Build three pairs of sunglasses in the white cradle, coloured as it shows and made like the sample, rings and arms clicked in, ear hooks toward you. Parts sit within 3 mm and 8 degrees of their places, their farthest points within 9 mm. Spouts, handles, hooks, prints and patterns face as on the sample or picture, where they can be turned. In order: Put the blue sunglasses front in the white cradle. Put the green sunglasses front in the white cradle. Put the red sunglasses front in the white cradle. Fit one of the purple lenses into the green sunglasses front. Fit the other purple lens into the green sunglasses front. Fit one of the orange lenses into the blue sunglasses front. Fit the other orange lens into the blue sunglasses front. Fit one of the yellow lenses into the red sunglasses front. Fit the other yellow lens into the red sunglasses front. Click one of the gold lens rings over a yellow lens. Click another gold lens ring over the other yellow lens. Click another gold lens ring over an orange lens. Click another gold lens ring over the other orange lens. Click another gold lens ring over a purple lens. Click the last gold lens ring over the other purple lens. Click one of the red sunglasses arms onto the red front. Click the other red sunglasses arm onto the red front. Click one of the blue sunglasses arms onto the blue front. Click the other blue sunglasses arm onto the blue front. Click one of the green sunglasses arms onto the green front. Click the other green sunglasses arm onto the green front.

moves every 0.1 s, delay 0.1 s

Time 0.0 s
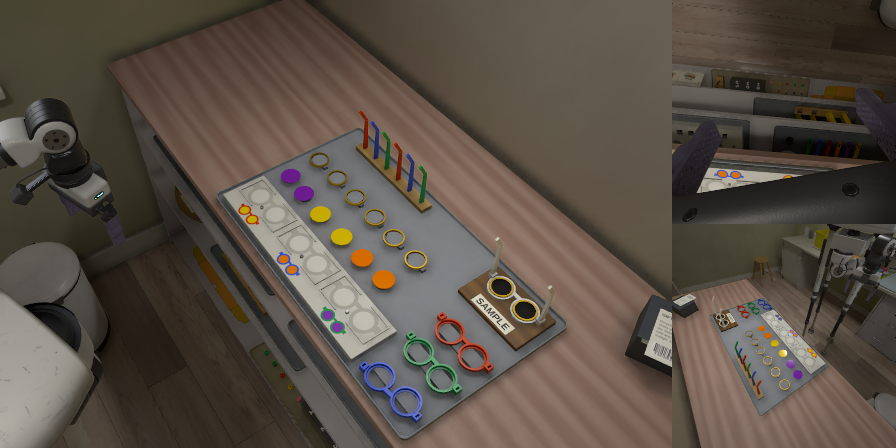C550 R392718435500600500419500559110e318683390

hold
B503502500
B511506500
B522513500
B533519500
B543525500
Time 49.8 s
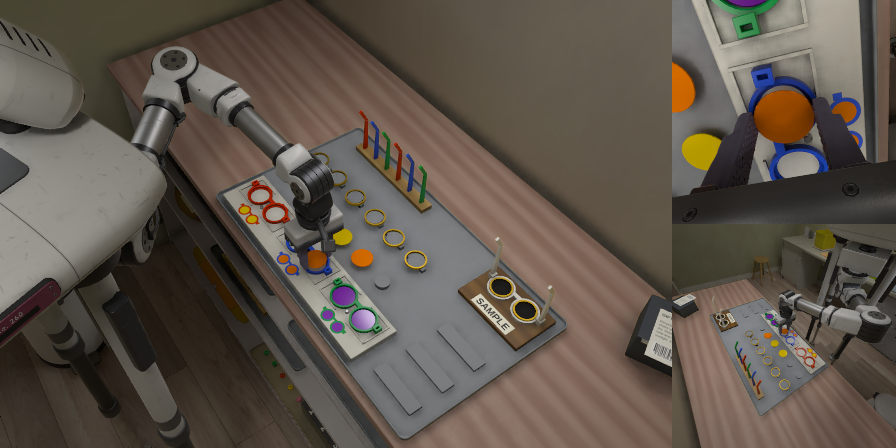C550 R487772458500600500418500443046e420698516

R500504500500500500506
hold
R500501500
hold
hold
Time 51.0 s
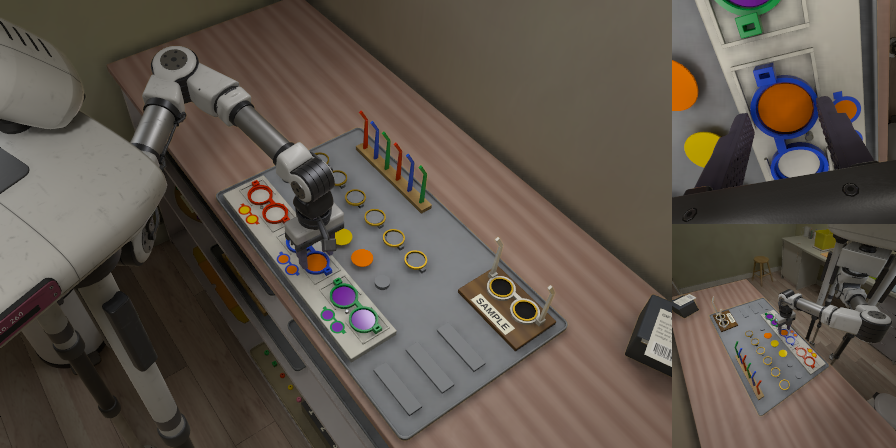C550 R488770458500600500418500443052e420697516

R536492507
R547498509
R547505509
R539510508
R524514505
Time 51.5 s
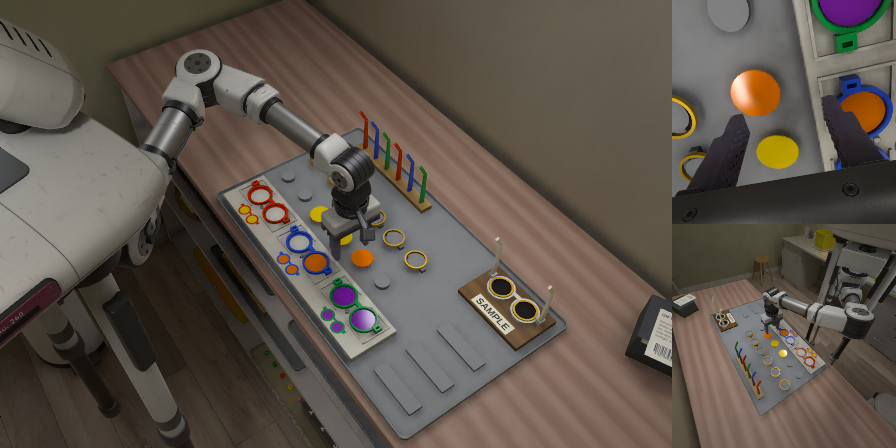C550 R507768462499600500418499443060e432697513

R511514502
R503509500
hold
hold
hold
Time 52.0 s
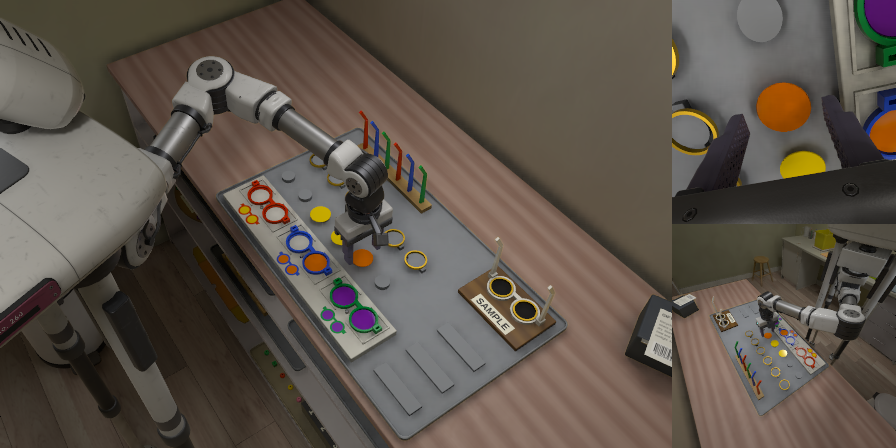C550 R512772463500600500418500443060e437700511

R500505501
R500511501
R500512500
R500509500
hold
hold
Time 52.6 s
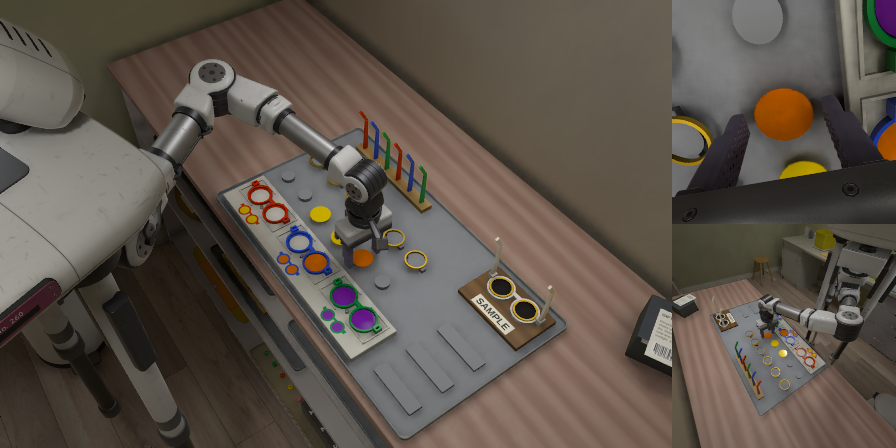C550 R512776463500600500418500443060e438702512

R500500500
R500500500500500500484
hold
hold
hold
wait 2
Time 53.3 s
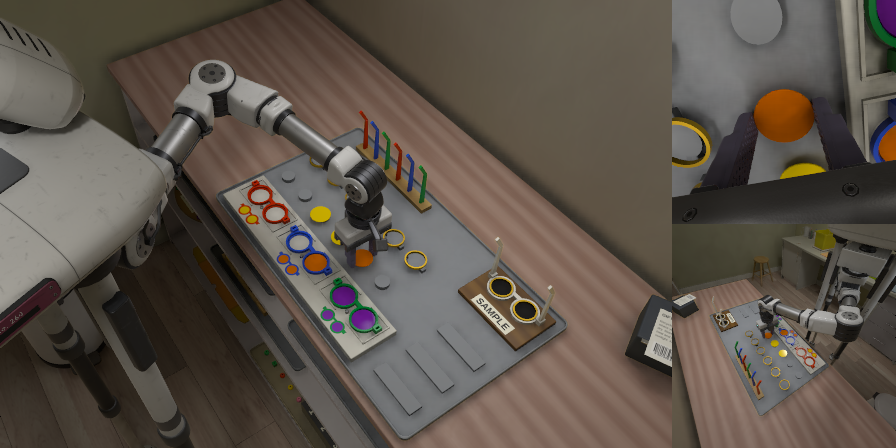C550 R512777463500600500418500443046e438702512

R500497500
R500492500
R498484500
R495476501
R487476504
R476483507
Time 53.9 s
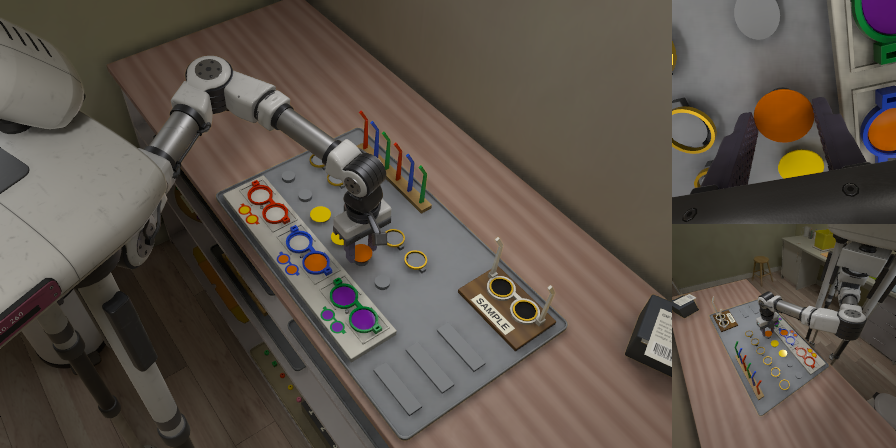C550 R511771463500600500418500443046e436699512

R464492510
R455497512
R451499513
R452500513
R458502512
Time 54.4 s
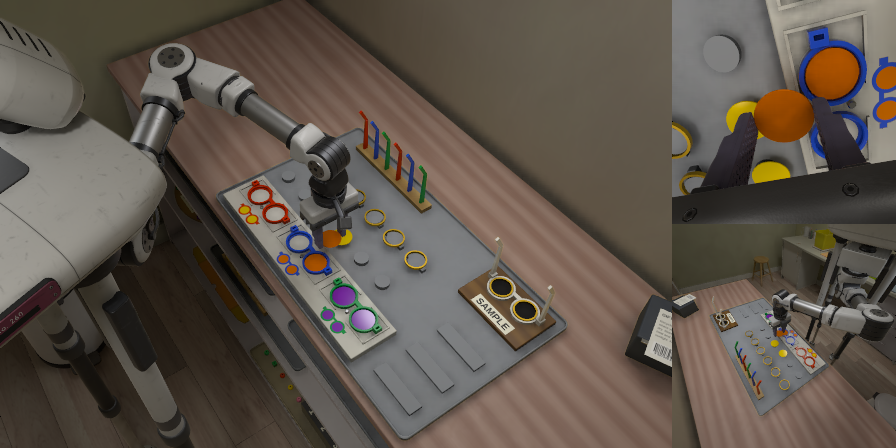C550 R495766468500600500418500443046e417695516

R468505509
R480509505
R491510502
R497508501
hold
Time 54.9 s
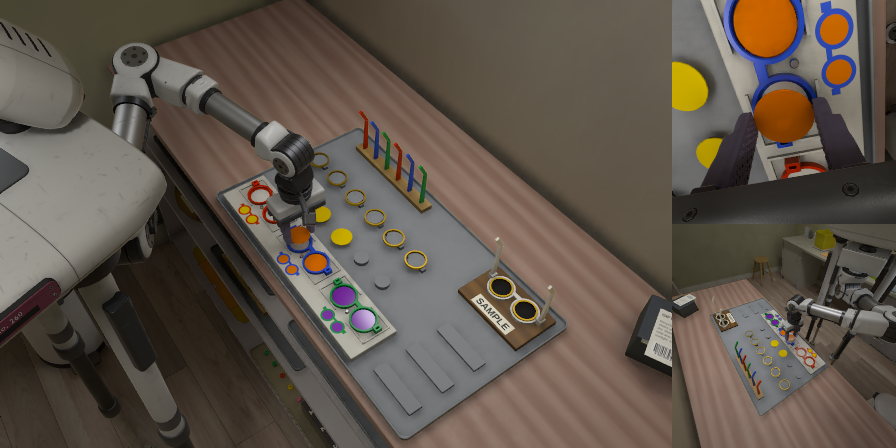C550 R478769472500600500418500443046e401696517

R500501500
hold
hold
R500502500
R500504500
R500506500
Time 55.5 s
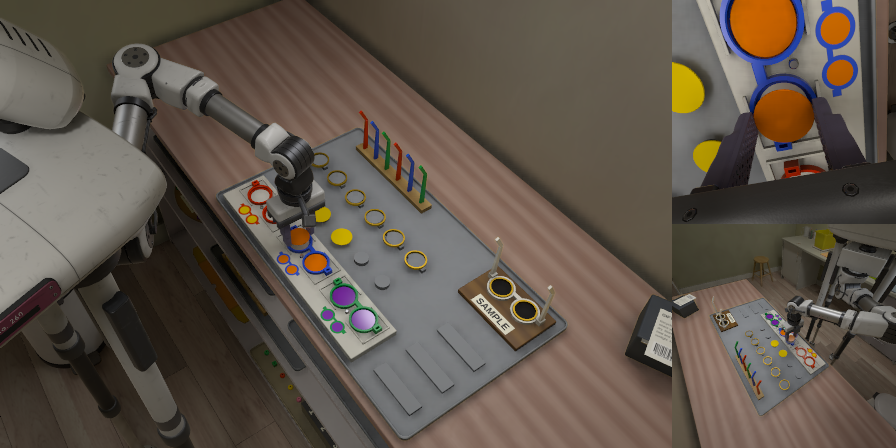C550 R478770472500600500418500443046e401696517

R500506500
R500505500
R500504500500500500506
hold
hold
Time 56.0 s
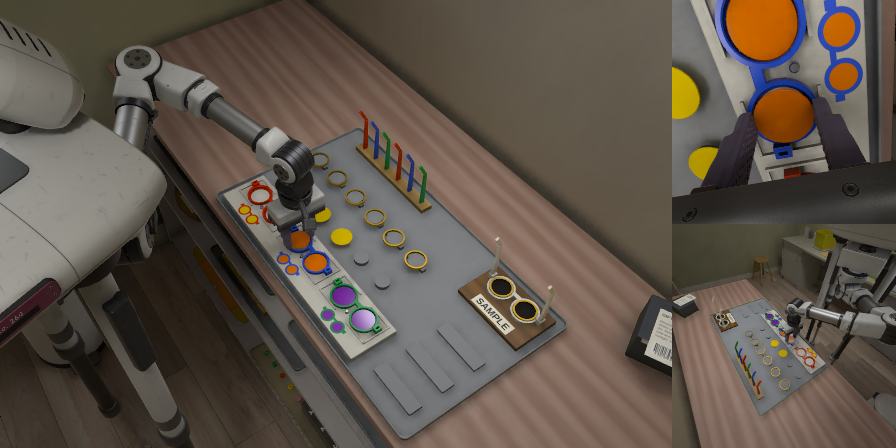C550 R478773472500600500418500443046e401698517

hold
hold
hold
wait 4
R500493500
R502486501
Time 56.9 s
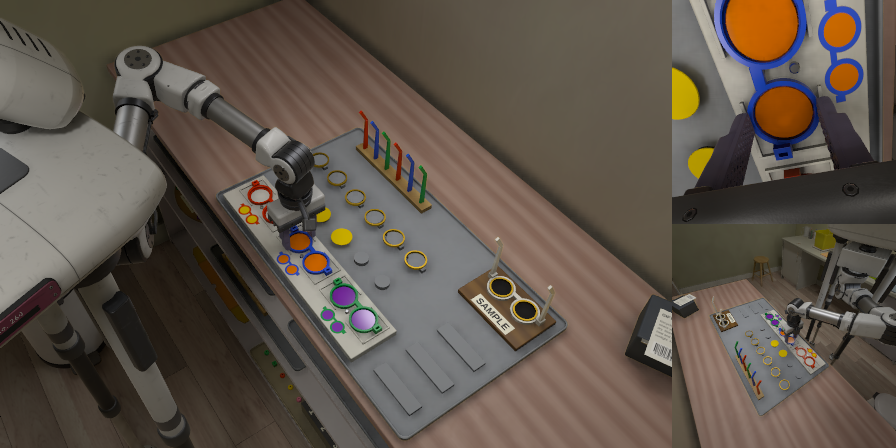C550 R478773472500600500418500443052e402698517

R509483502
R519486504500499500508
R533492508
R544498511500500500500
R544506510
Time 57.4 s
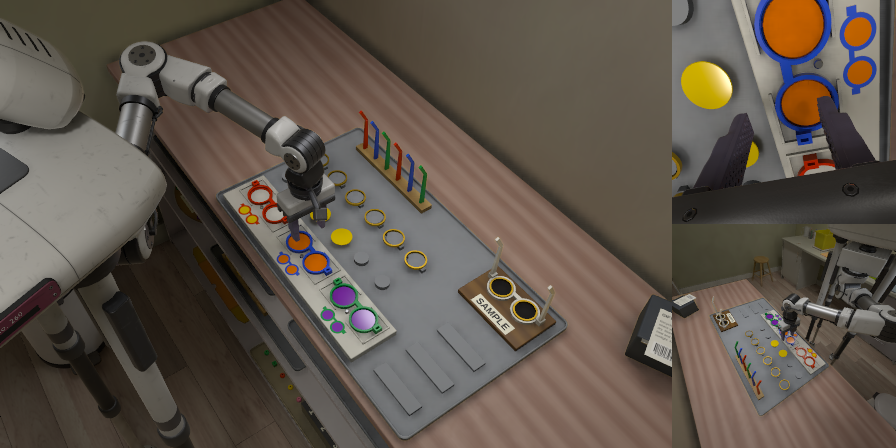C550 R483767474500600500418500442053e407695517

R536512508
R522514505500500499500
R510513502
R503508501
hold
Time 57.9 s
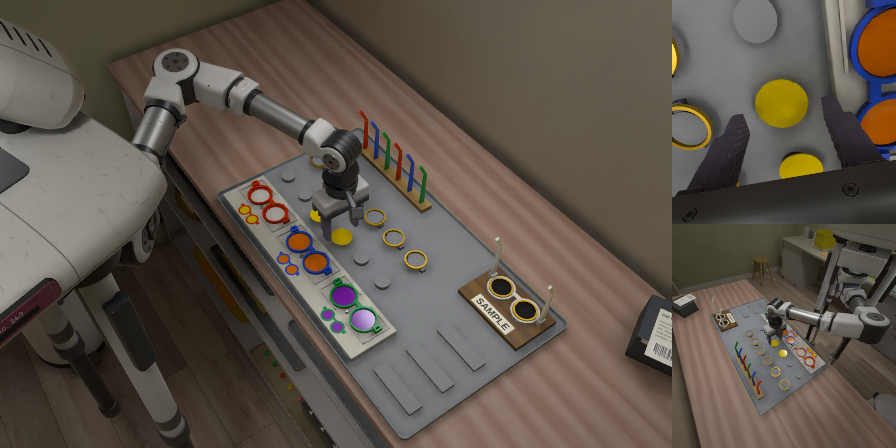C550 R500771478500600500418500443060e420699516

R500501500
hold
hold
hold
R500505500e500506501
R500510500
